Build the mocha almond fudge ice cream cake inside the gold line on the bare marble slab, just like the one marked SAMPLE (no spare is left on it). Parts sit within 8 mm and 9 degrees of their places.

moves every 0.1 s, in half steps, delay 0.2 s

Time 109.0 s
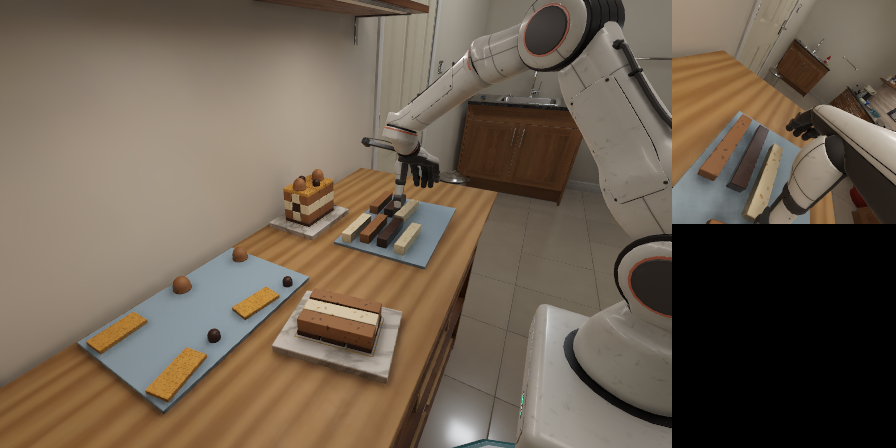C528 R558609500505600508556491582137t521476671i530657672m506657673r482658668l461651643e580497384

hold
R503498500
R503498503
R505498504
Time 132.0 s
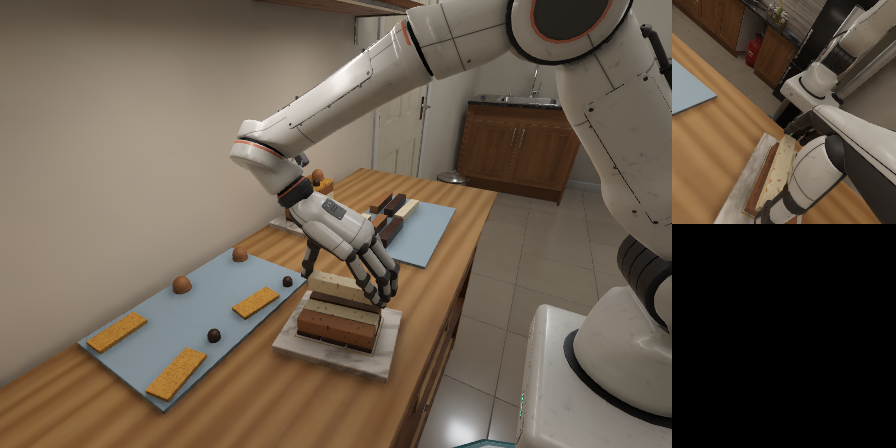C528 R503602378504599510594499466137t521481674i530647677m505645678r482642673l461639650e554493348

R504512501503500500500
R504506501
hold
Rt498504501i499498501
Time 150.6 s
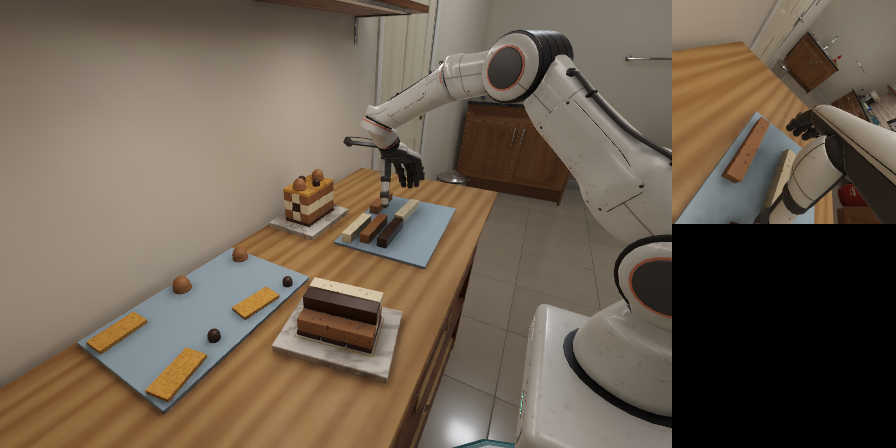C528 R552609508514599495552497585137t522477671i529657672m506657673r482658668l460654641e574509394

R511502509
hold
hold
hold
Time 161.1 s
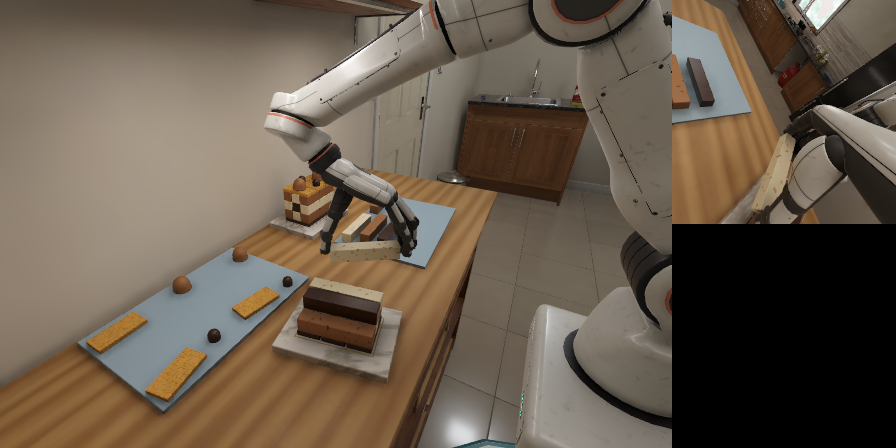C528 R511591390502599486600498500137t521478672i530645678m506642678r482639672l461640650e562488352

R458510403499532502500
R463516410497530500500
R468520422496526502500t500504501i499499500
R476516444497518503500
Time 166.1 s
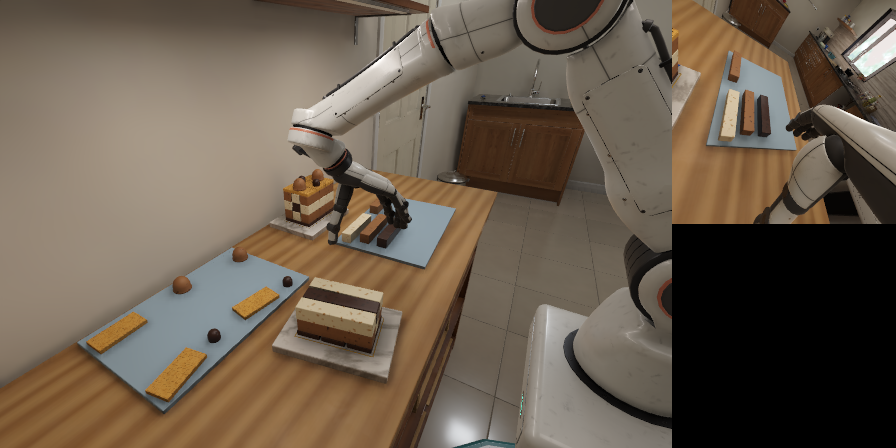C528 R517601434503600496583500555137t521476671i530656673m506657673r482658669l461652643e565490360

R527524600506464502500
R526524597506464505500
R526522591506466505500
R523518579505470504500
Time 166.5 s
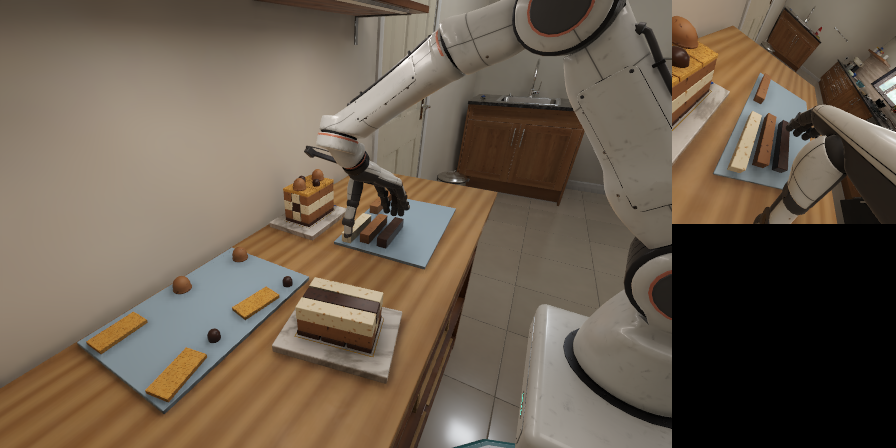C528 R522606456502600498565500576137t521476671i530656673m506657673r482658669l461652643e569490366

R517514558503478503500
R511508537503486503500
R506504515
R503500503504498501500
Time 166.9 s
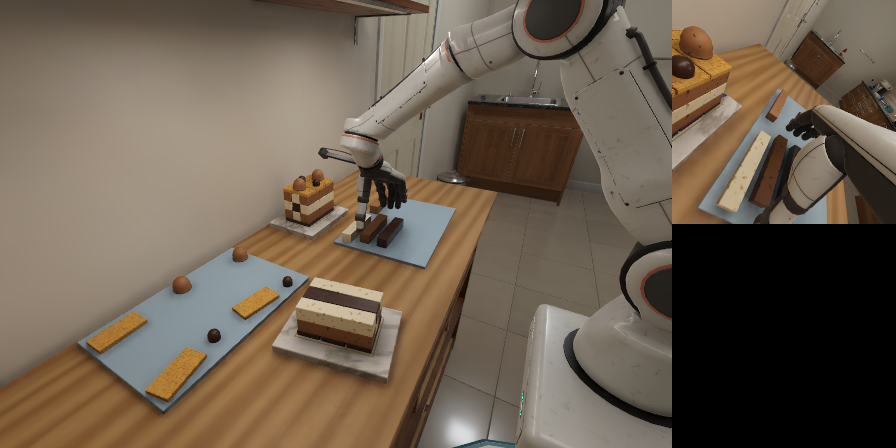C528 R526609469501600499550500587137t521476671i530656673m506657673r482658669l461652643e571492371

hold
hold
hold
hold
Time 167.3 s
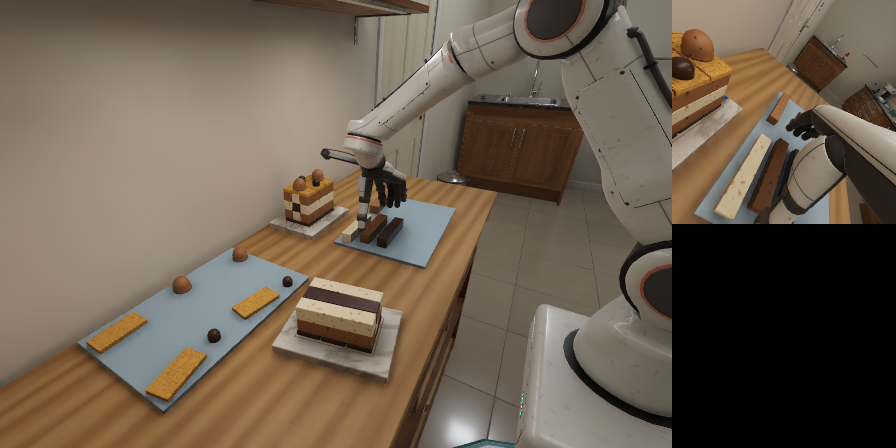C528 R526609470500600501549499587137t521476671i530656673m506657673r482658669l461652643e572491371

R500500497
hold
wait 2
R500520497
R500540497500502500500
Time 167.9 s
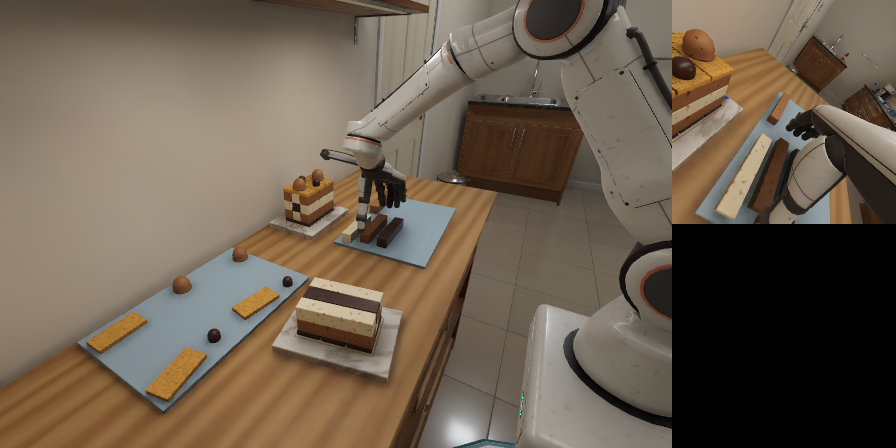C528 R526610470500600501549499587137t521476671i530656673m506657673r482658669l461652643e572491371

R503540500
R505526504
R505512504
hold
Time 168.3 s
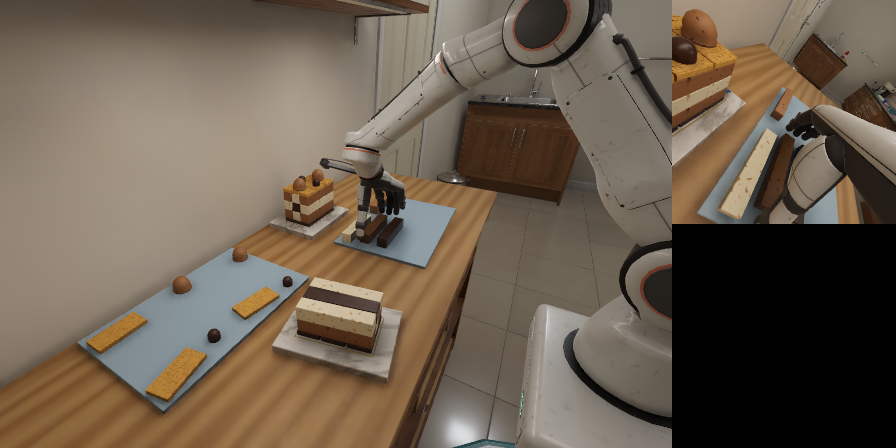C528 R526617470501600501550499586137t521476671i530656673m506657673r482658669l461652643e569494374

hold
hold
Rt500505503i500495503m500495503r500493503l499492505
hold
Rt500505503i500495503m500495503r500494503
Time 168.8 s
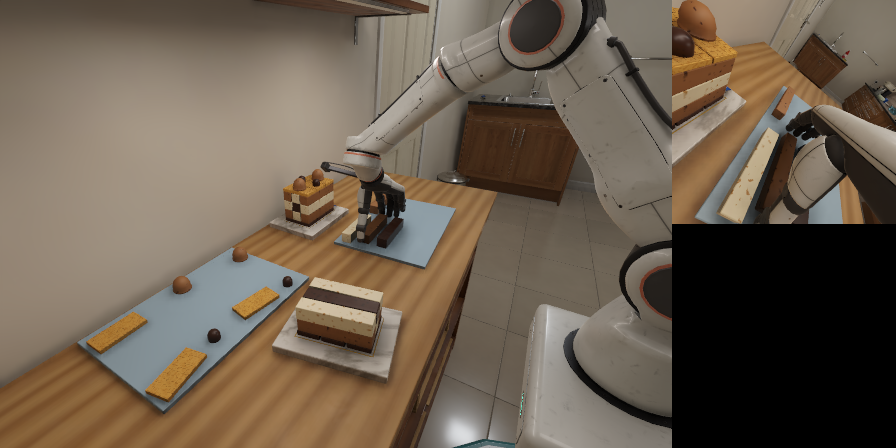C528 R526618470500600501550499587137t521476671i530656673m506657673r482658669l461652643e569495374

Rt500500499i500494502m500495502r500496502l500496502
Rt500499499i500495502m500495502r500496501l500495502
Ri500499500m500495501r500496501l500495502
Ri500502499m500496500r500494500l500495502
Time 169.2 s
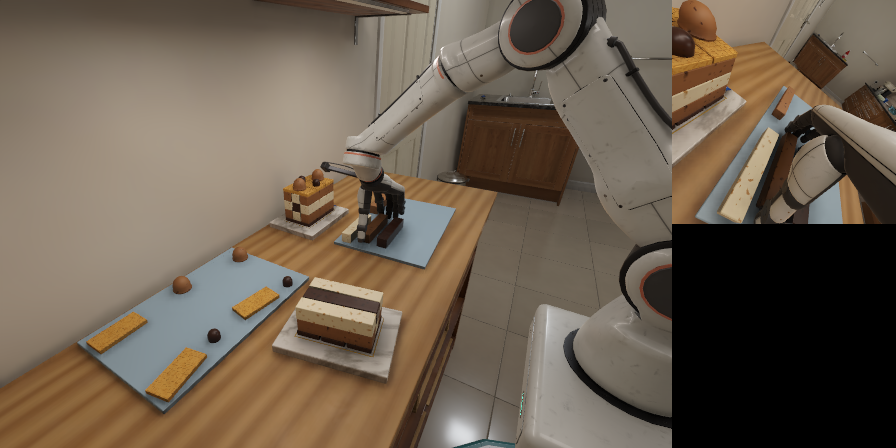C528 R526618470500600501550499587137t521480673i530650676m506650677r482650672l461640650e569495374

Rm500495500r500495500l500494503
Rm500495500r500495500l499494502
Rt500504501i500499500m500499500r500499500l499513494
Rt500508502i500497501
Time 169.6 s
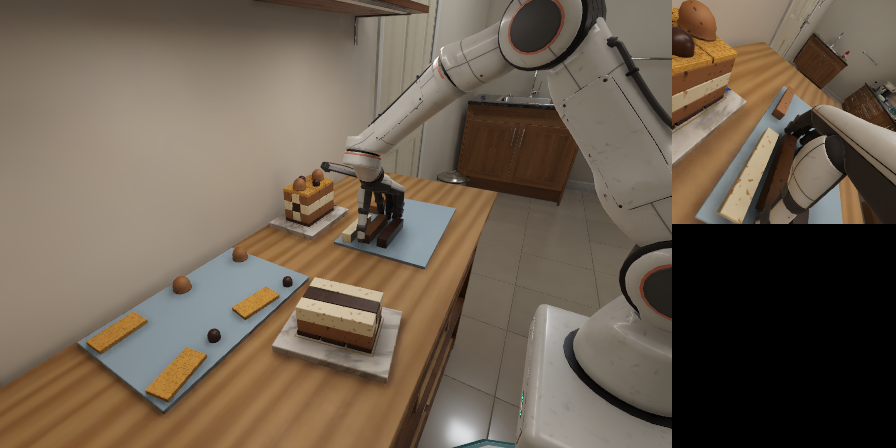C528 R526618470501600501550499587137t521479672i530650675m506645678r482644672l461629654e569495374

Rt500509502
Rt500506502m500497501
Rt499503501i500498501m500495501
Rm500494501
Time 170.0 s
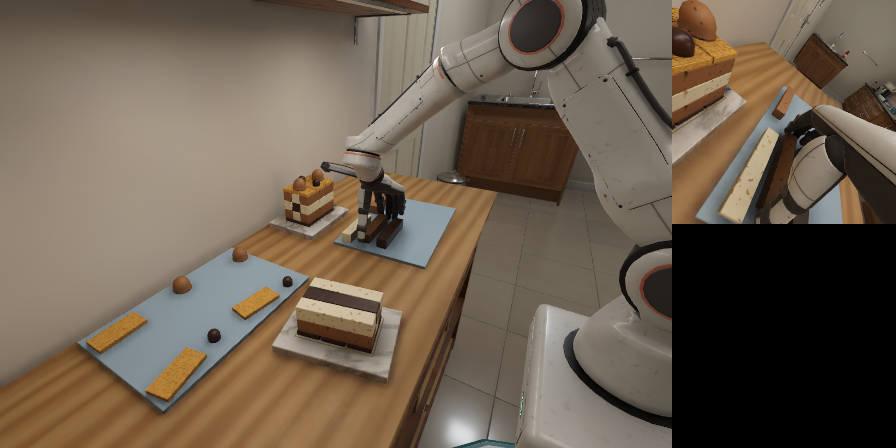C528 R526618470500600501550499587137t522483673i530650676m506648677r482643673l461642648e569495374

hold
Ri500497501r500499500
R501494498
R501488498
R501474498
R499458494500502500500
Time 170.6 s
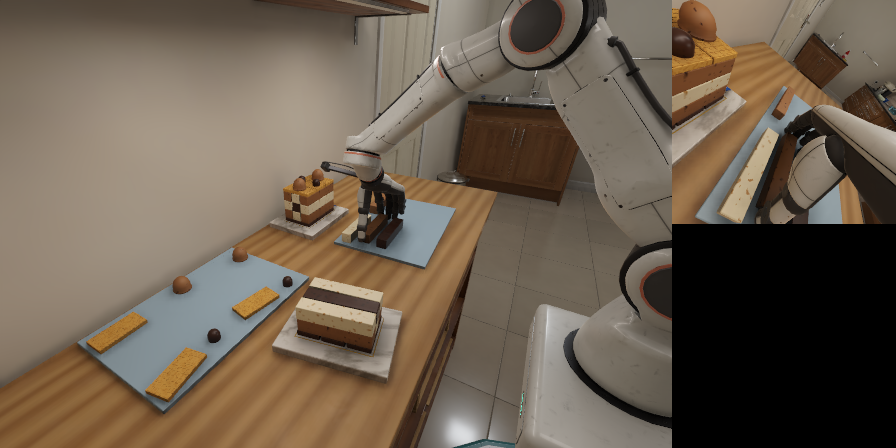C528 R526618470500600501550499587137t521483674i530649676m506647678r482643672l461643648e569494374

R497450482500506500500
R494454466500514500500
R489460447500524500500
R483468429498530499500
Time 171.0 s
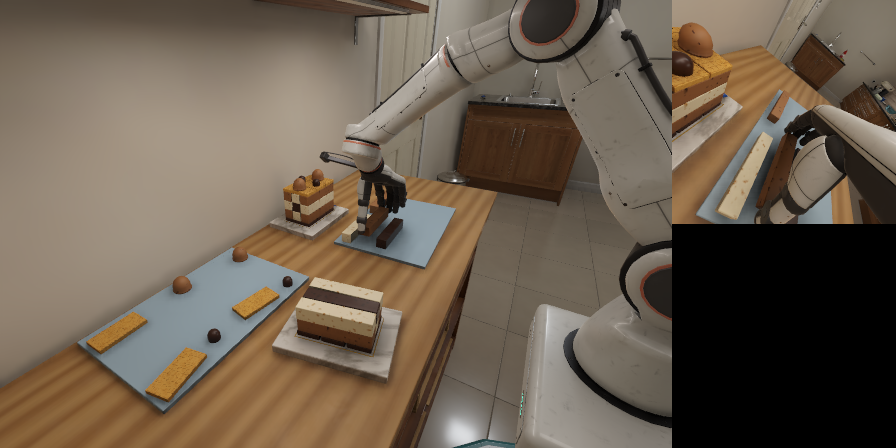C528 R526609468500600501553499585137t521483674i530649676m506647678r482642672l461643648e571491369

R481474417498534499500
R479478413498538499500
R479480413498538499500
R479482413497538500500
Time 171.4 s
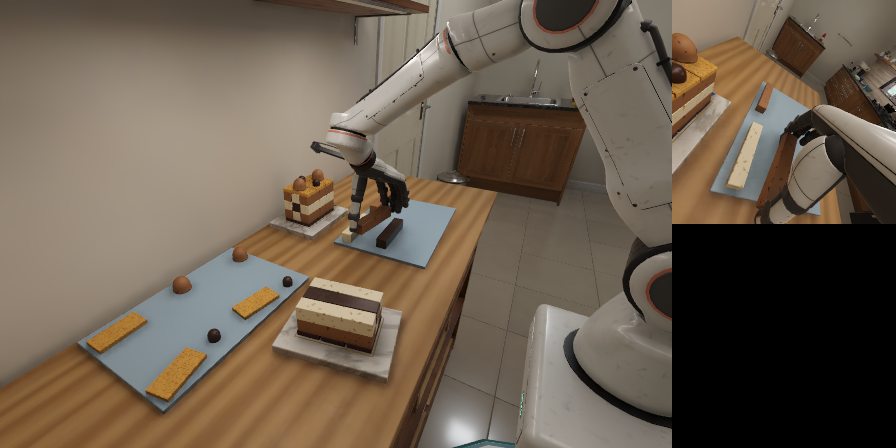C528 R522602452500600502572499570137t521483674i530649676m506647678r482642672l461643648e568489363

R480482411497538500500
R479480413497538500500
R479480413497538500500
R480482414497536500500
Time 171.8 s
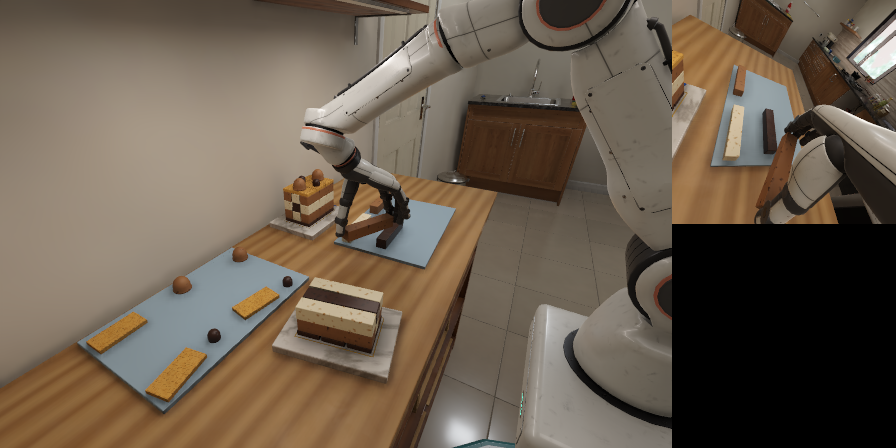C528 R517598433500600502589499546137t521483674i530649676m506647678r482642673l461643648e565489358

R480482414497536500500
R480482414496538499500
R480482414496538499500
R480484414497538500500t498503501m501494501
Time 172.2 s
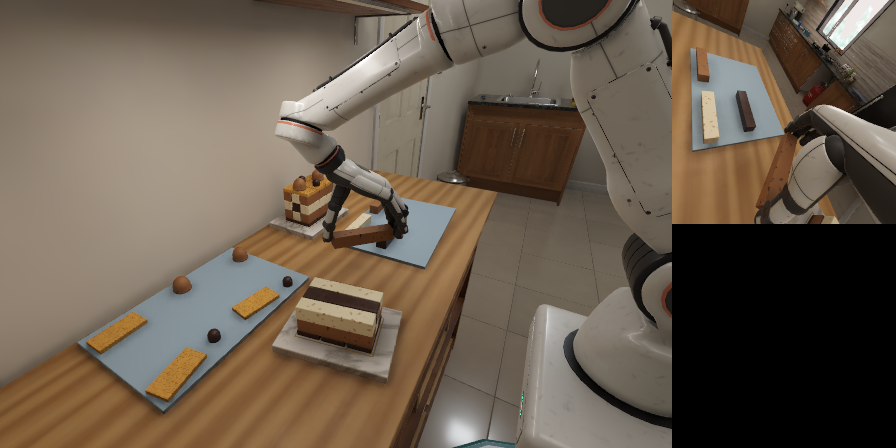C528 R512594414500600501598499519137t521483674i530649676m506647678r482642673l461643648e562489354

R482486412497538500500
R482490415497536500500
R481492417497536500500
R483494424497534500500
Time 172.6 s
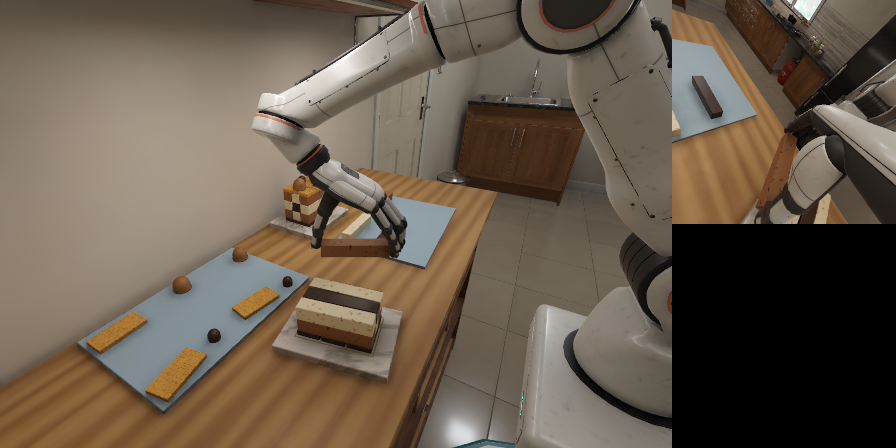C528 R507591395501600501599499490137t520481673i530648677m506646678r482642673l461643648e560490351

R488496439497526500500
R493498458499518502500t501504501
R496498476499510502500
R501498493497504500500
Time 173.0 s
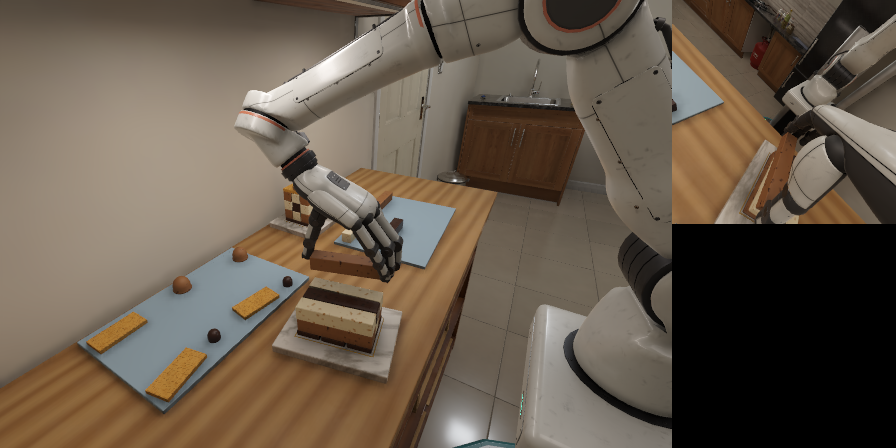C528 R503590380501600500595499468137t520481673i530648677m506646678r482642673l461643648e559489349

hold
hold
hold
hold
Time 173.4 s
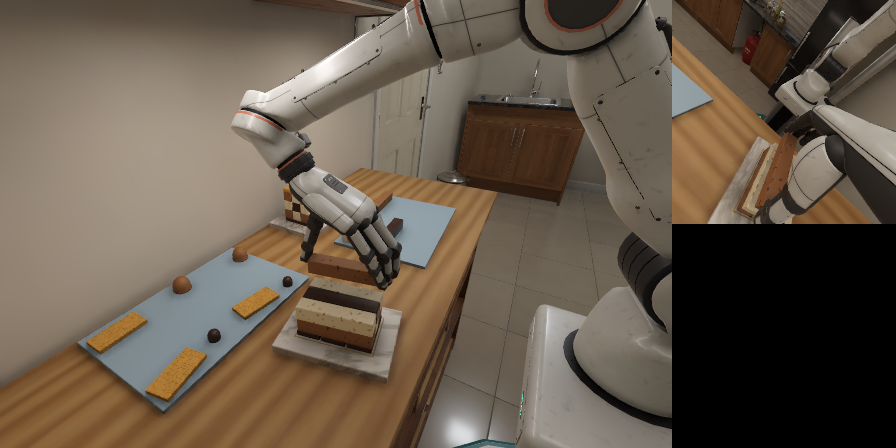C528 R503590378501600500594499465137t522481674i530648676m506646678r482642673l461643648e559490349

hold
hold
R504498501
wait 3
R503514500503498500500
R503528500
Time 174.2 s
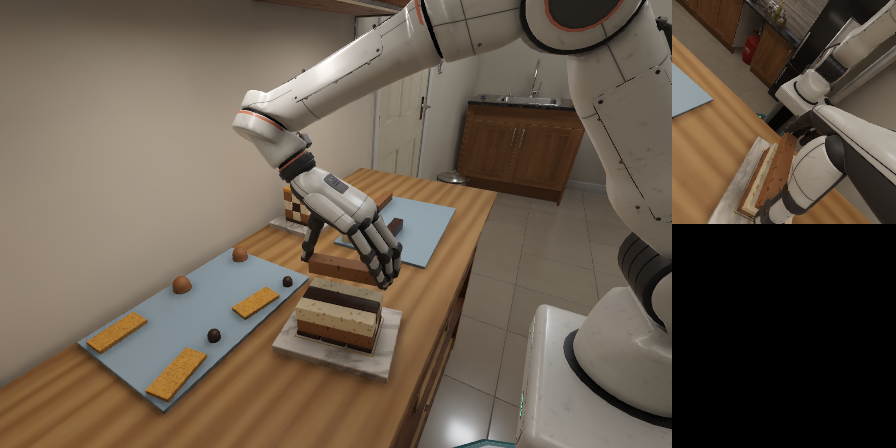C528 R503590378501600500594499465137t522481674i530648676m506646678r482642673l461643648e559490349

R504530498503498500500
R504524498
R503516500
R502510501
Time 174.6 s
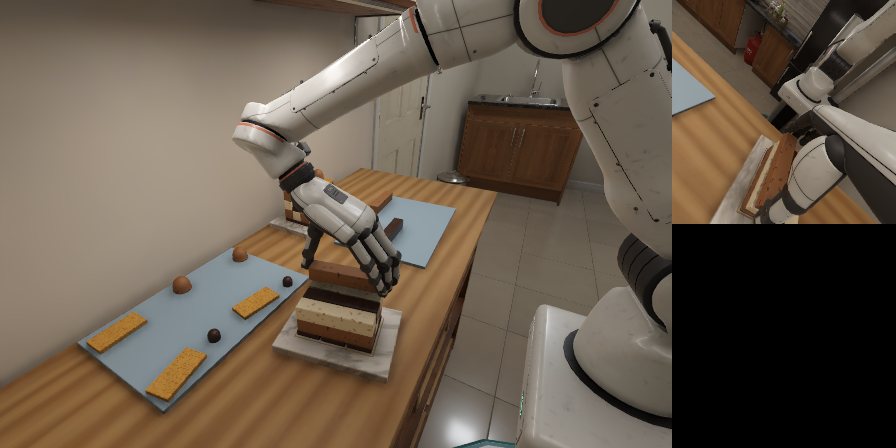C528 R503596378501600502594499466137t522481674i530648676m506646678r482642673l461643648e557491349

hold
Rt498504501
hold
hold
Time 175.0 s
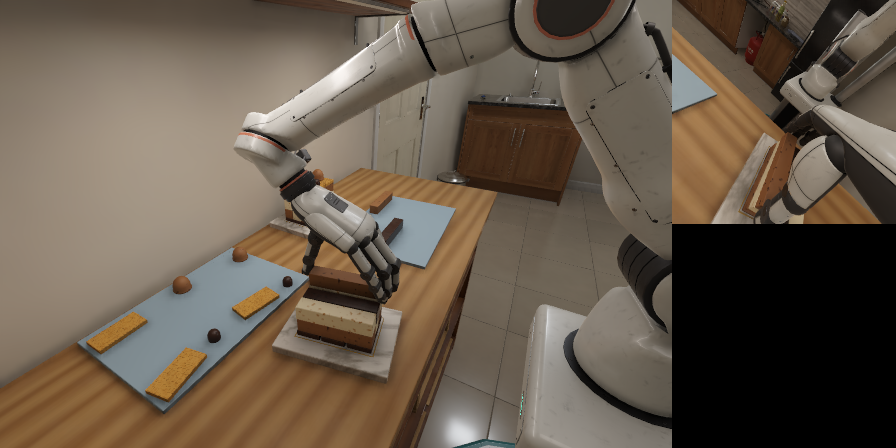C528 R503598378501600502594500466137t522482674i530648676m506646678r482642673l461643648e557491349

Rt499502500i500499500m500498500
R503498500t501500500i500501500m500500501
Rt501499500i500501499m500501500r500501500l500501499
Ri500502499m500502500r500502500l500502499
R503496500i500502498m500502499r500503500l500503498
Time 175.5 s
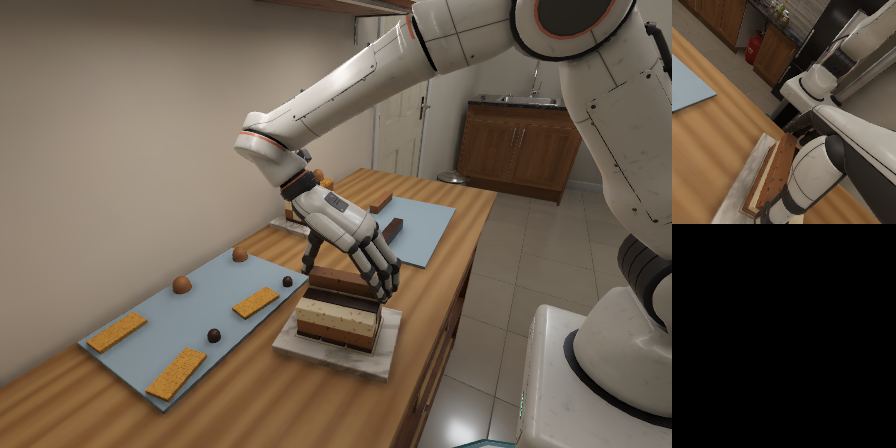C528 R503598378501600502594500466137t522480673i530650676m506647678r482642673l461643648e557491349

Rt500499500i500504498m500503499r500504500l500504498
R503490500t500492496i500509494m500508495r500512497l500511493
R503482500i500510495m500508496r500512496l500512492
R503468503t499497498i500506497l500509494
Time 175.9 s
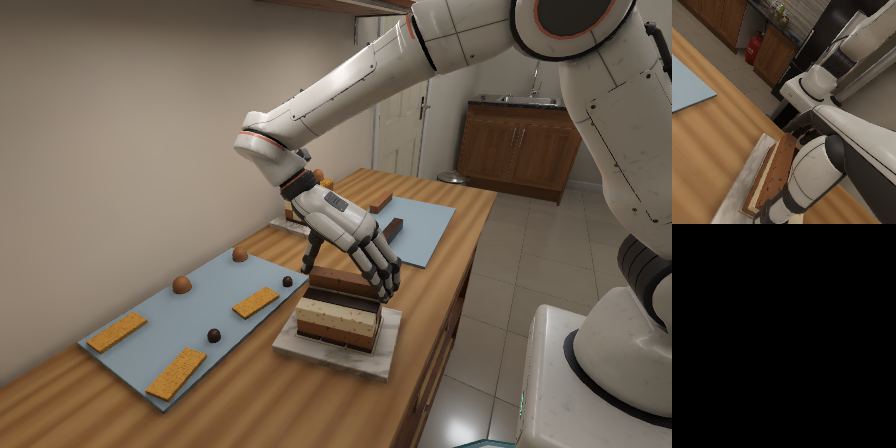C528 R503598378501600502594499467137t522478673i530652674m506650677r482646673l460647646e557491349

R504460508500496500500t499503500i500501500l500502498
R504460524500490500500i500497502r500501499l500499501
R507468542500482500500i500497502l500497502
R510478563500474500500t504500500
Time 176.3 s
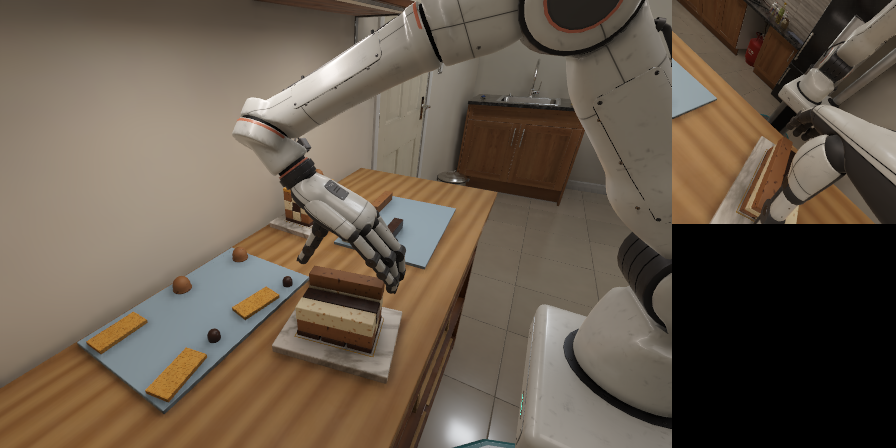C528 R503590380501600501595500469137t521474671i530659670m506657674r482657669l460656639e559489349

R510490579501468498500t504500500l500499501
R509504583501464498500t500501500
R511512587500462500500
R512520585500464500500t497500500
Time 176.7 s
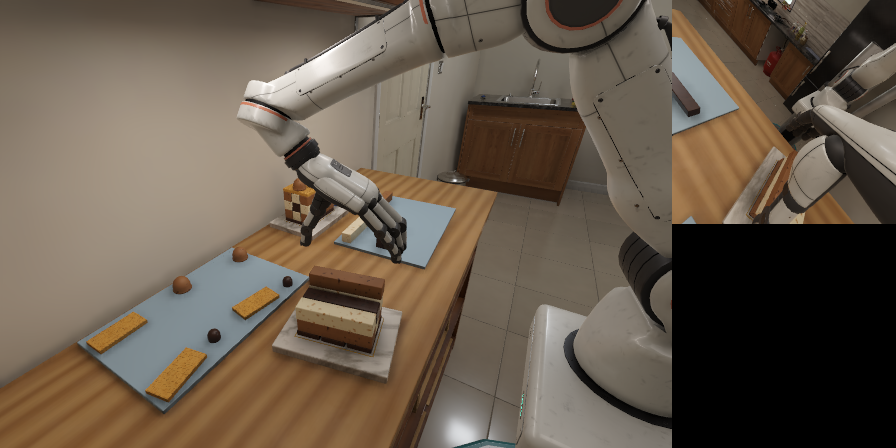C528 R505587394501600501599499489137t525476671i530657672m506657674r482658668l460655641e560490352

R511524587503464500500
R511528587503462500500
R513526588502462501500
R511526587502462501500
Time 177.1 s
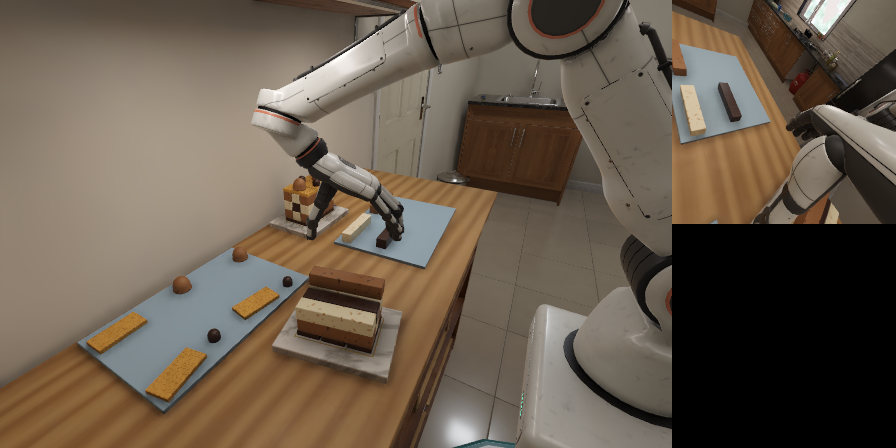C528 R507592413501600501598499518137t522476671i530657672m506657674r482658668l460655641e560491356

R511528587502462501500
R511528584503464500500
R511526587503464500500
R510526586502464501500
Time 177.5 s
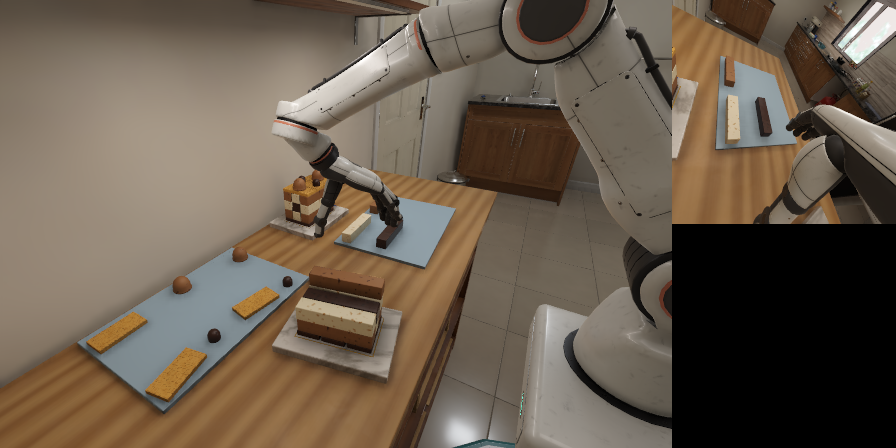C528 R509598432500600500589500545137t522476671i530657672m506657674r482658668l460655641e561493361

R511526584502464501500
R511528584503462503500
R510528586503462503500
R510524579503466503500
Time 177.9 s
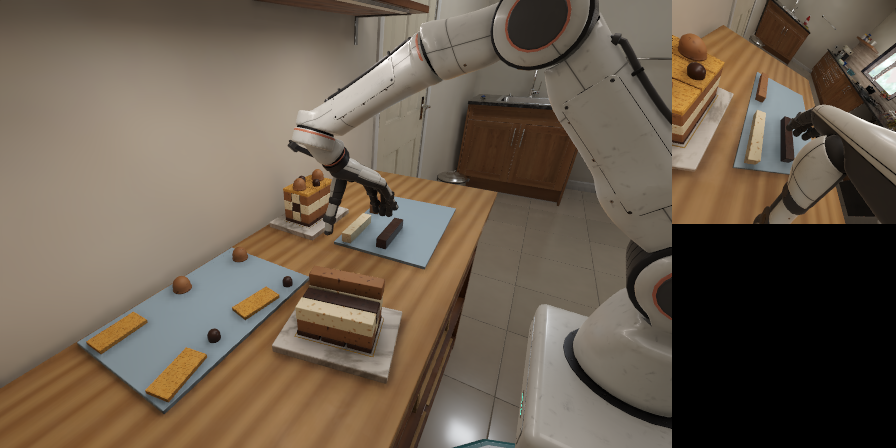C528 R511604452501600500573500569137t522476671i530657672m506657674r482658668l460655641e562495367

R508522569503470500500
R506514549503480500500
R503508531503488503500
R503504513503494503500
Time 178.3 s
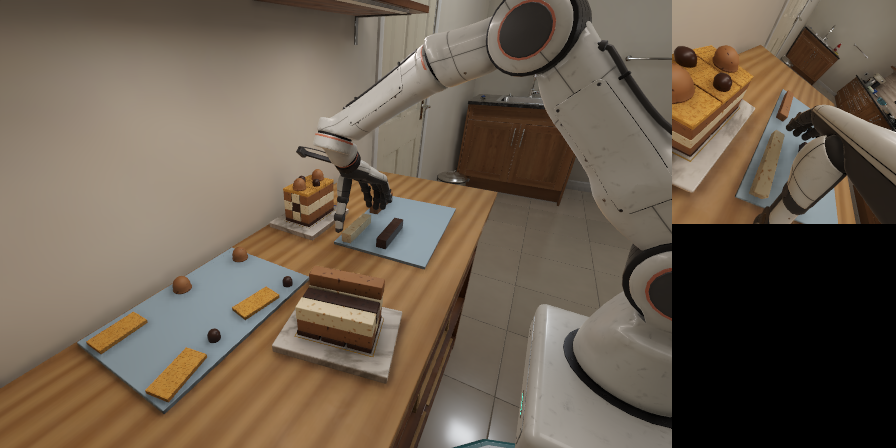C528 R513609468501600500554500584137t522476671i530657672m506657674r482658668l460655641e564497373

hold
hold
hold
hold
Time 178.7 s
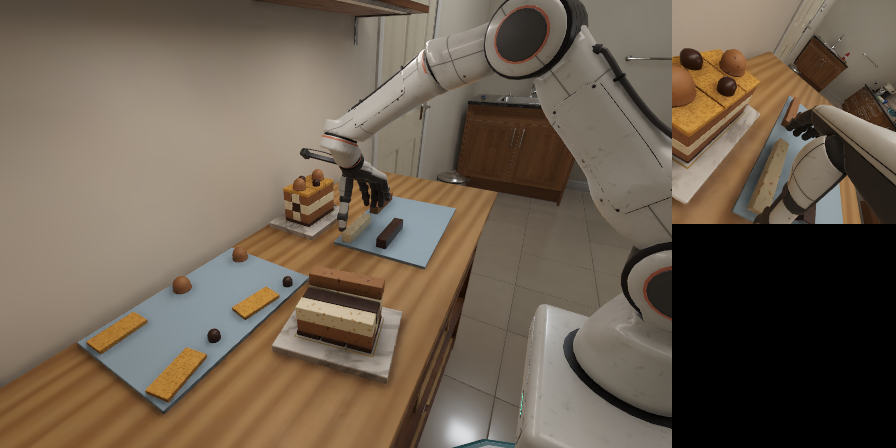C528 R513610471501600501550499586137t522476671i530657672m506657674r482658668l460655641e564497373

hold
R500498497
hold
hold
hold
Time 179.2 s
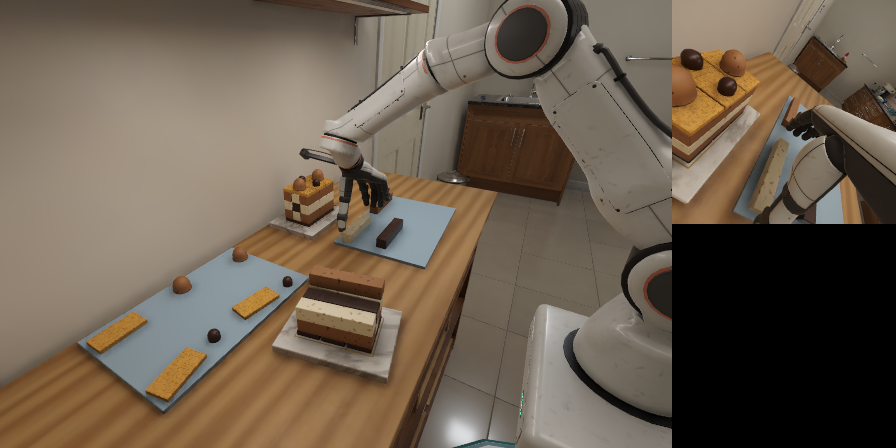C528 R513610471500600501550499586137t522476671i530657672m506657674r482658668l460655641e564497373

R503520497
R503540497
R503542500
R505526504
R505512504
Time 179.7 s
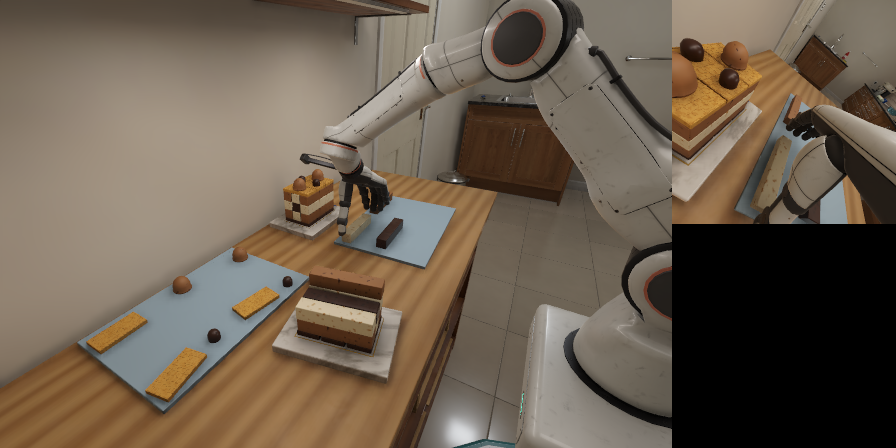C528 R513616471501600501550499586137t522476671i530657672m506657674r482658668l460655641e563500375

hold
hold
hold
hold
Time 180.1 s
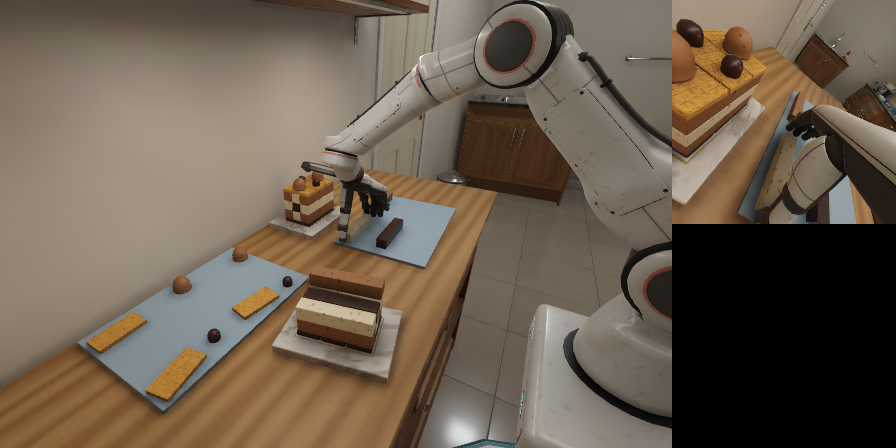C528 R514618472500600501551499586137t522476671i530657672m506657674r482658668l460655641e562500376

hold
Rt500506503i500495503m500494503r500496503l500490506
hold
Ri500495503r500495503
Rt500499499i500494503m500495502r500494502l500499501
Rm500495501r500494502
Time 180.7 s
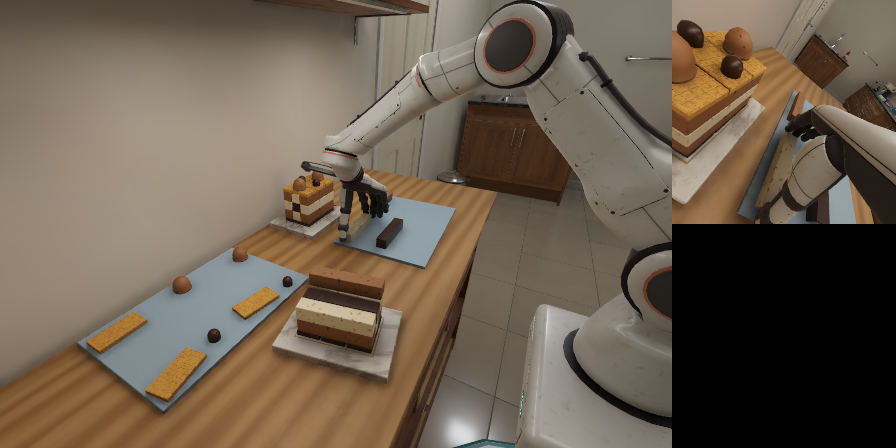C528 R514618471500600501551499586137t522481673i530652675m506651677r482654671l460645647e562500376

Ri500499500r500495501
Rm500495500r500495500l500498501
Rm499494500r500495500l500497502
Rm499494501r500495500
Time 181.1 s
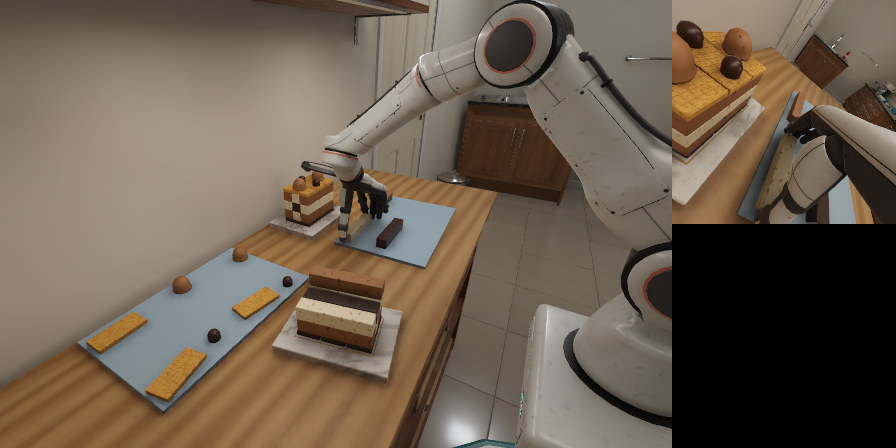C528 R514618472501600501551499586137t522478672i530650676m506646678r482647673l460645647e562500376

Rt500502500m500499500r500498500
Rt500507502i500497501
Rt500509502
Rt499507502m500498501
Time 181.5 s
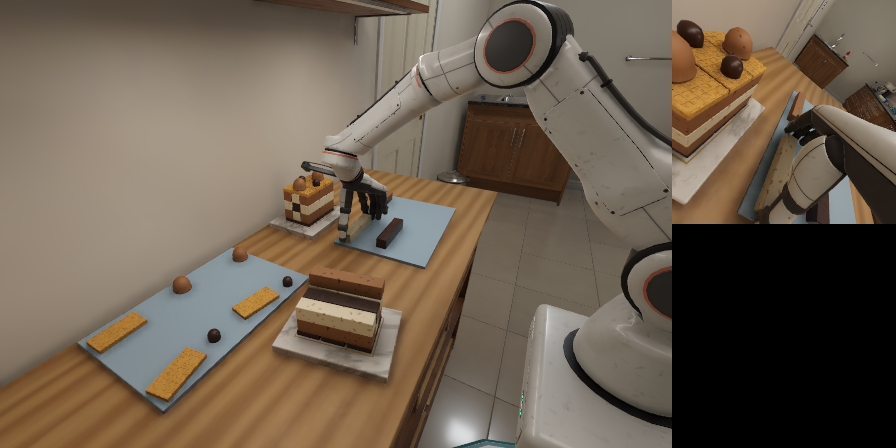C528 R514618471501600501551499586137t522479672i530650676m506644678r482642672l461641649e562500376

Rt499504501m500496501
Rt499502501i500498501m500494501
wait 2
R501492498
R501482498
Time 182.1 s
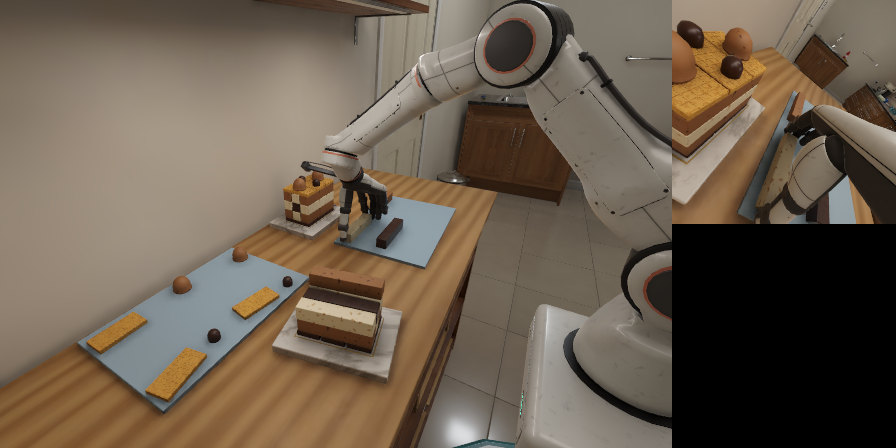C528 R514618472500600501551499586137t522481673i530649677m506645678r482643672l461641649e562500376

R501466496
R500454490500502500500
R497448472500510500500
R495450452500518500500
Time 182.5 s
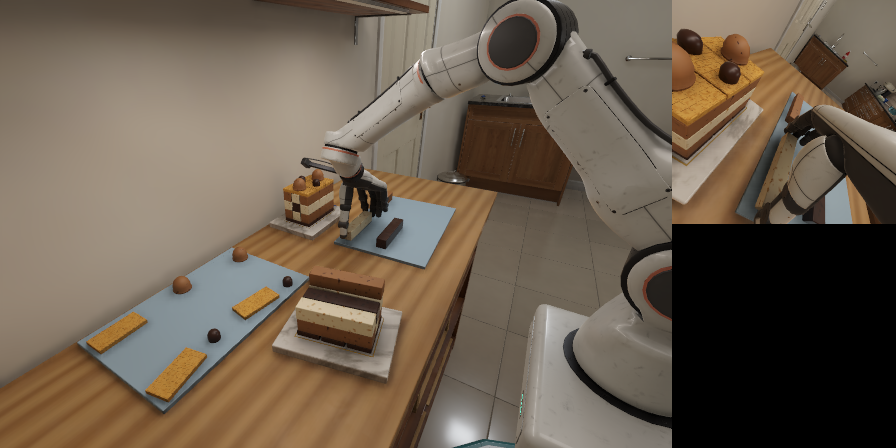C528 R514613471500600501551499586137t522481673i530649677m506645678r482643672l461641649e564498374

R492458431500526500500
R490464414500532500500
R490466406498536499500
R489466403497538497500
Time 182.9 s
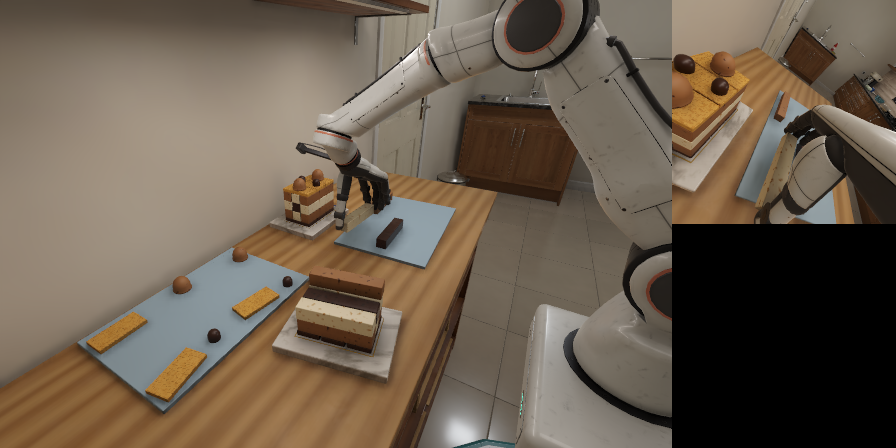C528 R512603459500600502564499577137t522481673i530649677m506645678r482643672l461641649e564493366

R488466405497538497500
R488468402498538499500
R489468400497538500500
R489468403496536499500
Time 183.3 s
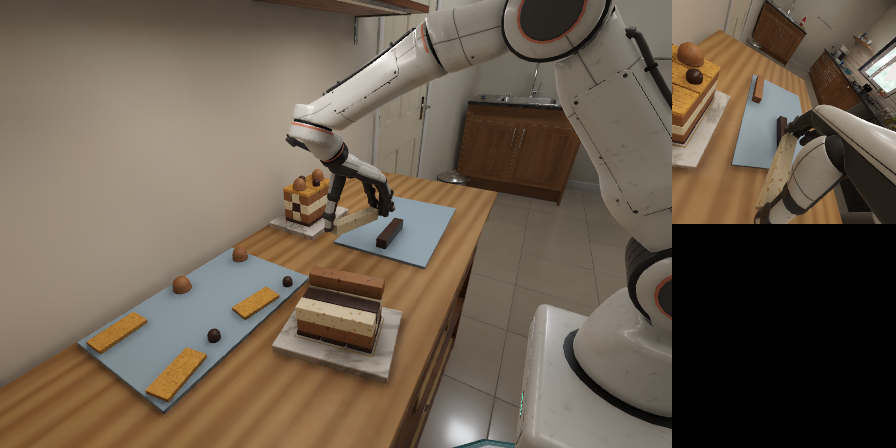C528 R509596438500600502583498555137t522481673i530649677m506645678r482643672l461641649e562491359

R489466403496538499500
R489468403497538500500
R491470404497536500500
R489472403497538500500
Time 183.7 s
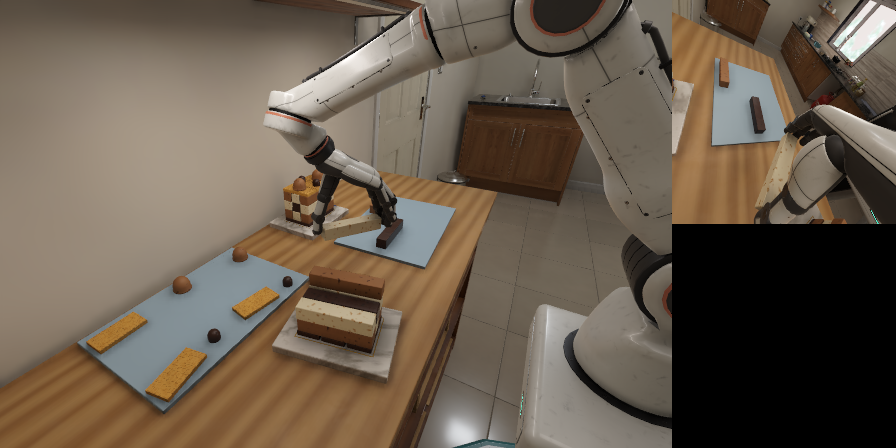C528 R506589417500600502596499530137t522481673i530649677m506645678r482643672l461641649e561490354

R489478403497538500500
R490488406496538499500
R489500403496538499500
R491510404497536500500
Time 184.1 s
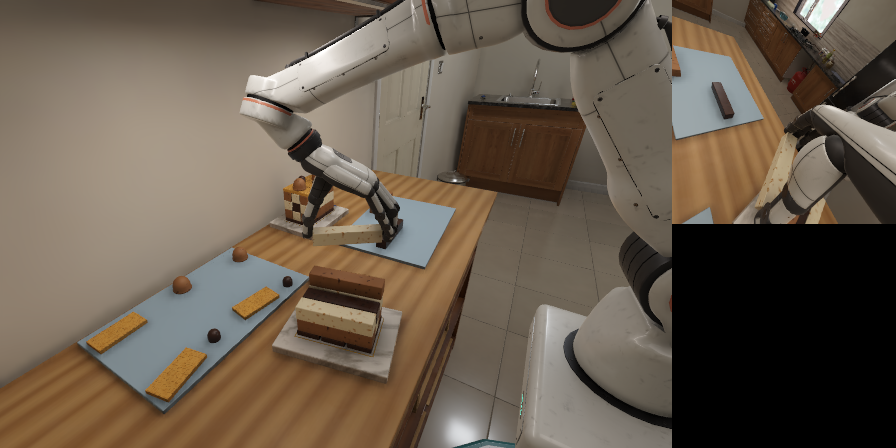C528 R503584396500600501600500502137t522481673i530649677m506645678r482643672l461641649e560489349

R493516411497534500500
R494520420497532500500t498503501i499497501m501495501l500501500
R496518442497524500500
R500512466497514500500
